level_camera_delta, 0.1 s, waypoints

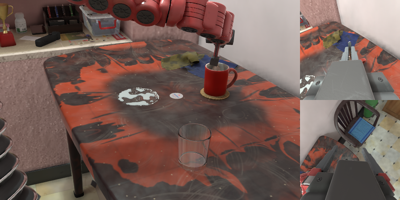R 153 34 446, 48 87 -15, -58 19 -79, 80. L 234 383 1141, 19 49 85, 98 0 -22, 7. Camera 1275, 0 46 89, 100 -1 0

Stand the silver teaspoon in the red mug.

R500500500500500500500 L501543492499501500493
